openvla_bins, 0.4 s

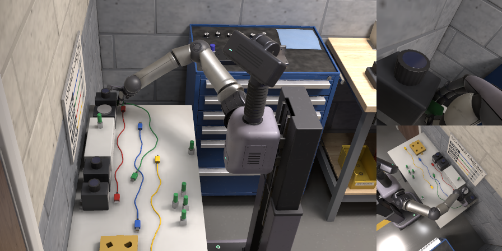R -298 -102 2061, -38 72 58, 0 -62 78, 21, tips 10 23 104, 19 57 106, 5 58 105, -8 36 47. Base. Camera 1311, 5 -77 -64

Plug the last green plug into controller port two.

128 128 128 128 128 128 109 129 124 128 128 131 127 128 131 128 128 127 134 128 128 128
